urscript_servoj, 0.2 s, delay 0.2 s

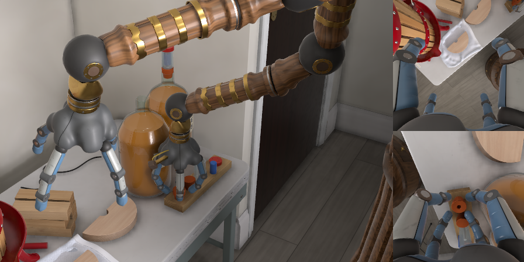R joints -72 -16 82 67 16 -65 73, 430 -489 65, 1 -1 -100, 0 -100 1, 54, tips 0 -37 179, 37 0 179, 0 36 179, -36 0 179. L joints -78 65 104 93 -51 -73 34, 644 -92 417, 17 -17 -97, -55 -84 5, 195, tips 0 110 179, 110 0 179, 0 -110 179, -110 0 179. Torso joints 529. Camera 456 842 1084, -5 -85 -52, -100 5 1
servoj([-1.2525, -0.2766, 1.4299, 1.1720, 0.2878, -1.1277, 1.2763]) # right
rq_move(185) # right
set_thumb([0.000, -0.037, 0.179]) # right
set_index([0.037, 0.000, 0.179]) # right
set_middle([0.000, 0.036, 0.179]) # right
set_ring([-0.036, 0.000, 0.179]) # right
servoj([-1.3625, 1.1431, 1.8098, 1.6164, -0.8926, -1.2716, 0.5874]) # left
rq_move(0) # left
set_thumb([0.000, 0.110, 0.179]) # left
set_index([0.110, 0.000, 0.179]) # left
set_middle([0.000, -0.110, 0.179]) # left
set_ring([-0.110, 0.000, 0.179]) # left
set_torso([0.529])

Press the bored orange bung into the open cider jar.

servoj([-1.2570, -0.2771, 1.4329, 1.1651, 0.2847, -1.1171, 1.2784]) # right
set_index([0.037, 0.000, 0.178]) # right
set_middle([0.000, 0.037, 0.179]) # right
set_ring([-0.037, 0.000, 0.179]) # right
servoj([-1.3618, 1.1432, 1.8096, 1.6153, -0.8932, -1.2717, 0.5878]) # left
